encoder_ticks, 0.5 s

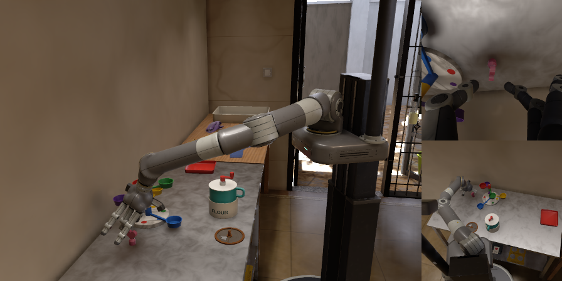R joints -39 91 -67 59 -95 -54 122, 847 66 96, 35 -23 -91, 54 84 0, 54, tips 0 -40 176, 30 124 158, 0 38 178, -30 125 157. Torso joints 913. Base. Camera 708 1321 802, -13 -94 -30, -99 15 -2
1609,3087,1281,2721,970,1437,3441,54,0,-40,176,30,124,158,0,38,178,-30,125,157,913,0,0,2048

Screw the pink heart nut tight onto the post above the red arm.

1625,3137,1277,2669,959,1451,3518,16,0,-19,176,30,125,157,0,16,178,-30,124,156,913,0,0,2048
